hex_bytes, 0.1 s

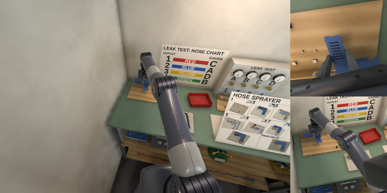R 9 639 705, 0 100 0, -100 0 3, 37. Base. Camera 1527, 0 74 67, 100 0 0

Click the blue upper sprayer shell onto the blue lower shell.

81E7E47E7800800800FEF800800800
